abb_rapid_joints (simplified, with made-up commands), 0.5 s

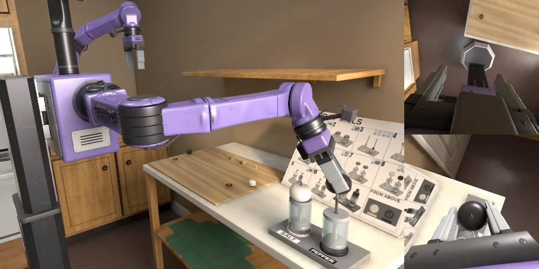R joints 95 101 87 88 -90 -86 -101, 415 -729 193, 23 -45 -86, -89 -46 0, 52. L joints 153 43 71 107 94 129 -164, 351 150 456, 0 0 -100, 0 -100 0, 94. Torso joints 733. Base. Camera -198 -1058 475, 57 79 -24, 80 -60 -5
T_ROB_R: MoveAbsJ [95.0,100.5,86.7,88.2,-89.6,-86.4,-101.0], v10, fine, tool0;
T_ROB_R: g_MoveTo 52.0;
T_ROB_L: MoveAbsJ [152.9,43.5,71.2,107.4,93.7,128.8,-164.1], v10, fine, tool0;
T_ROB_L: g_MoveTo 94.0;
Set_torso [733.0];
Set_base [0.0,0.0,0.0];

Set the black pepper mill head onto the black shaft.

T_ROB_R: MoveAbsJ [94.4,100.5,85.4,88.2,-90.5,-84.2,-101.0], v20, fine, tool0;
T_ROB_R: g_MoveTo 40.1;
